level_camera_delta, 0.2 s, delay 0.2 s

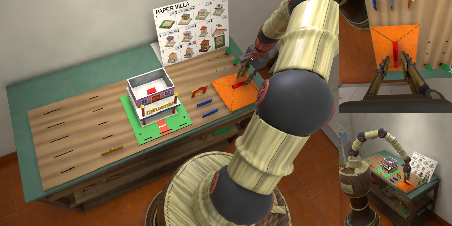R 409 858 659, 0 100 0, -42 0 91, 34. Base. Camera 984, 5 88 47, 100 -6 0

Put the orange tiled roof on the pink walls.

R499526501500500500540 B500500500
